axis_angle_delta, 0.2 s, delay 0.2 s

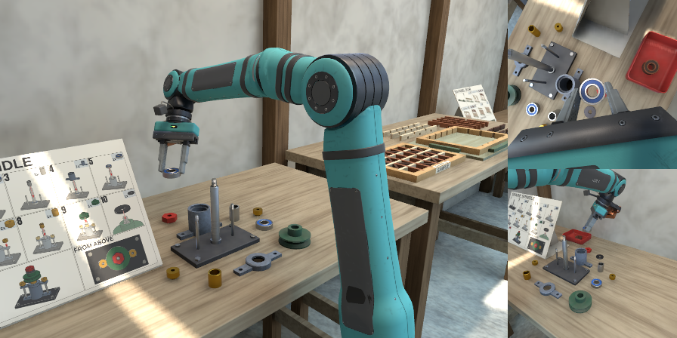R 658 151 158, -35 34 -88, 69 73 1, 45. Base. Camera -325 541 489, 80 -52 -31, -55 -84 0

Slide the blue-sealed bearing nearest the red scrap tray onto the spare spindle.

position: -12.0 -2.1 5.5; rotation: -0.04 -0.06 1.00 40.1; gripper: 3.5
base: 0.0 0.0 0.0
